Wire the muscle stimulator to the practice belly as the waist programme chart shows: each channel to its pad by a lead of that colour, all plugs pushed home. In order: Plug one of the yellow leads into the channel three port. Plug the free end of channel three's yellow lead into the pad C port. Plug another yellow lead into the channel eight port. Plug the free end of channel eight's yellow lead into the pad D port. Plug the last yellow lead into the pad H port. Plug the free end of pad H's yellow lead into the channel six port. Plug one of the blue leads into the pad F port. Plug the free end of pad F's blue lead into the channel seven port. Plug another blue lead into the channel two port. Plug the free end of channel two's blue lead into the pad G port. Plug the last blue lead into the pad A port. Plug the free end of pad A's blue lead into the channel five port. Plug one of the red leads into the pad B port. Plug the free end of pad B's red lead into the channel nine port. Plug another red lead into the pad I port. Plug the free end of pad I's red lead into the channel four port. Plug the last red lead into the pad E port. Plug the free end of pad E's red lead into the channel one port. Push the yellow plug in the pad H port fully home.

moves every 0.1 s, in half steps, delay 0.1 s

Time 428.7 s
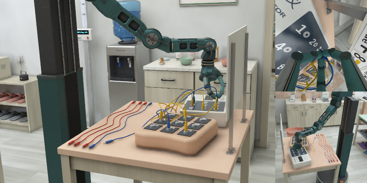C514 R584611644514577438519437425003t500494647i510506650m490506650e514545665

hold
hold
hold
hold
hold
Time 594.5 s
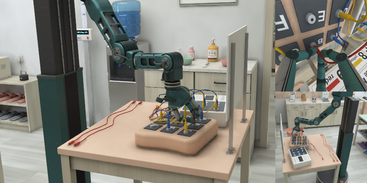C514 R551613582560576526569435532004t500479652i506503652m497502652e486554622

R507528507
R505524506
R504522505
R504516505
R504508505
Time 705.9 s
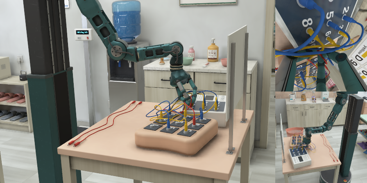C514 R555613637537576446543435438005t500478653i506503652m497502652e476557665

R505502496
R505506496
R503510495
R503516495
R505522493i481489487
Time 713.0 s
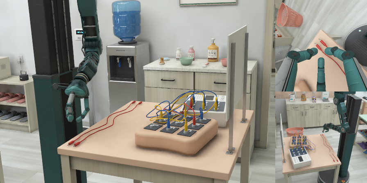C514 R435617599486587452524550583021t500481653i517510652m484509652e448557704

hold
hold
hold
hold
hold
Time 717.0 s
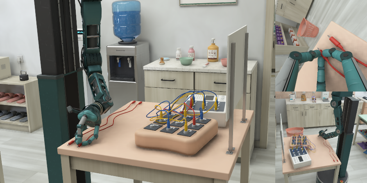C514 R438637587473564428523577559006t500490649i511506649m489506649e442571686

Rt500501500m506497497
Rt500502499
R498510499i494497497
R500502500
R500494500502498501500
R497482501500494500500
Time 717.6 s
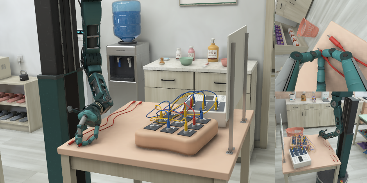C514 R439637587473564428522577560006t500491648i511506649m489506650e442571686

R497472501500492500500
R499466502500490500500
R499468502500490500500
hold
hold
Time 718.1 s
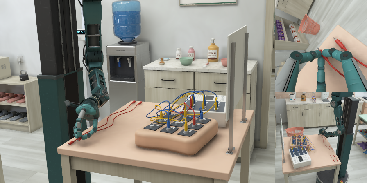C514 R438630587478565427518576562006t500491648i511506649m489506650e444569693

R501500498498498499500
hold
R499500502500500500500
hold
hold
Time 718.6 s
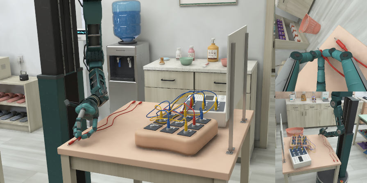C514 R438630587479564426518577562006t500491648i511506649m489506650e444569694

hold
hold
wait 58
R511498484503508499500
R526496469508516496500t500503499i491495495m509495495
R550496459517520493500t500503498i490494494m510494494
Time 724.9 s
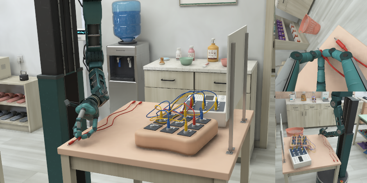C514 R440630585477565428520576562006t500491648i511506649m489506650e441570689

R568494455526518491500
R585486454535518488500t500501499
R597476462545518485500
R604464473555516480500
R601452480562512477500
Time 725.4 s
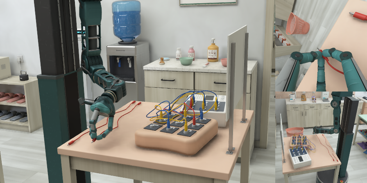C514 R460626575474585454539552576003t500494647i511506649m490506649e448574666

R591438488568508476500
R577426495569502475500
R567420502568496472500
R561418511567490471500
R569428516564484471500
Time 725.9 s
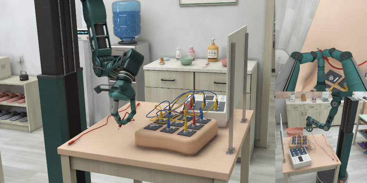C514 R483609575495599512546492589003t500494647i511506649m490506649e464569636

R586448523559482471500
R593476523553484469500
R588508520545488470500
R567528512534494475500
R534538504523502482500
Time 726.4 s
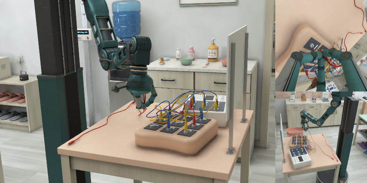C514 R506601582513582556523442578003t500494647i511506649m490506649e473559619

R507542497512504489500
R497546498
R497538501
hold
R500506500
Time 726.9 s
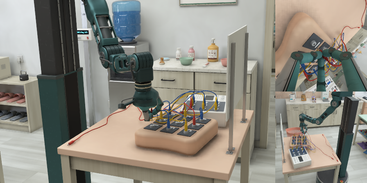C514 R509611583519575563520434573003t500494647i511506649m490506649e472558618

hold
hold
R498500499
hold
hold
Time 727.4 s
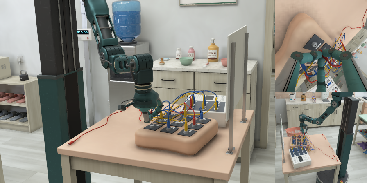C514 R509611582519576563520435573003t500494647i511506649m490506649e472558618

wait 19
R500504500501502498500
R501508498503504499500
R501512498
R501510498
R500510500
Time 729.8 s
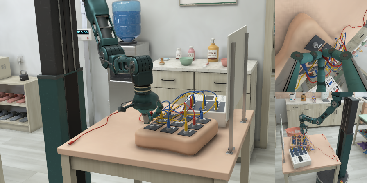C514 R509613582520575563521434572003t500494647i511506649m490506649e472558618

R499508502
R500506500
R500506500
hold
hold
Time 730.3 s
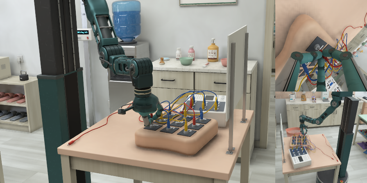C514 R509614582520575563521434572003t500494647i511506649m490506649e472558618

hold
R500504500
R500506500t500502499i488493493m512493493
R501508503
R501510503
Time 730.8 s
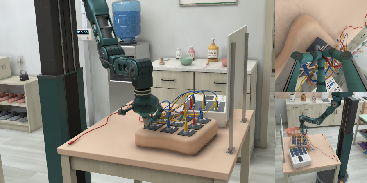C514 R509615582520575563521434572003t500495647i510506649m490506649e472558618

R501510503
R502510501
hold
Rm512493493
hold
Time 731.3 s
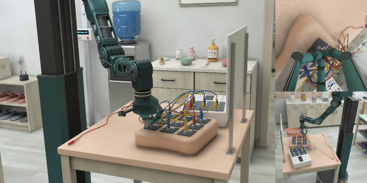C514 R509616582520575563521434572003t500495646i510506649m490506649e472558618

hold
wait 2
R499502502
Rt500498501i492495496m508495496
R501502503t500490504i501500500m499500500
R503494507t500485506i507504503m493504503
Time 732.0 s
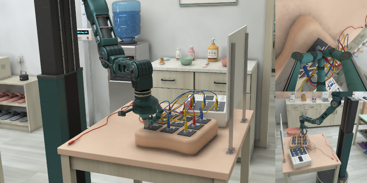C514 R509616582520575563521434572003t500494647i511506649m490506649e472558618

R504486515t500486505i508505503m492505503
R505478518499502502500i508505503m491505503
R504478515t500502501i501500502m500500502
R503488509t500505500i497498500m503498500
Rt500501500i495497500m505497500
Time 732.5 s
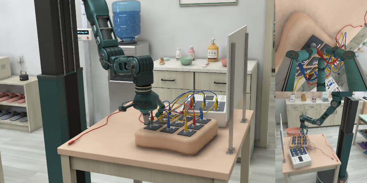C514 R510612585520576562523435572025t500479654i518511653m482510653e472560621

Ri495497499m506497499
Ri495497500m505497500
R502498504t500501499i495497500m505497500
Rm505497500
R501500503i495497500m505497500
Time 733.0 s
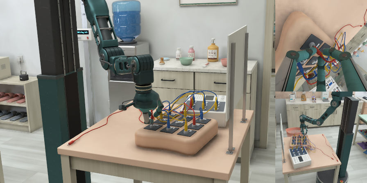C514 R510612586520576562523434572015t500477653i511506653m490506653e472560621

Ri495497500m505497500
Ri495497500m505497500
Rm501500499
Rt500508497i492496495m508495494
Rt500514494i486492489m515491489
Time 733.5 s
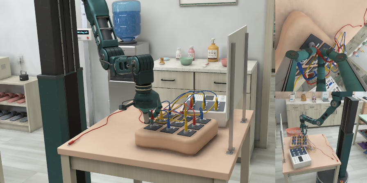C514 R510612586520575562523434572010t500477653i507504654m493504654e472560621

Rt500518492i481489486m520488486
Rt500518492i482490486
hold
hold
Ri483490488
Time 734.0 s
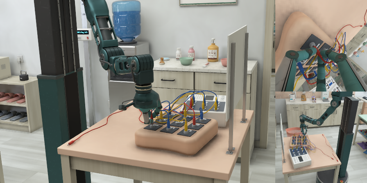C514 R509612585520576562523435572005t500478653i505503651m496503652e472560621

hold
R503502507
R503506507
R503512507
R502516508
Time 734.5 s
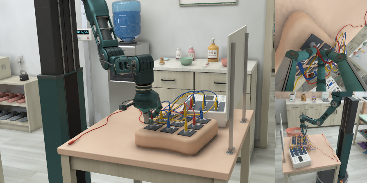C514 R510612585520576562523435573005t500478652i505503651m496503652e472560621

R503522509
R502526511
R502526511
R503522509
R502524508
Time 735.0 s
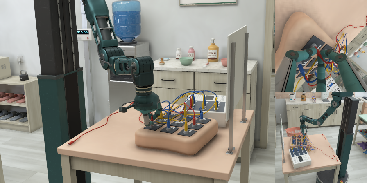C514 R510614585520576561522435573005t500479652i505503651m495503652e472560621

R501520506
R503512507
R503506507
hold
hold
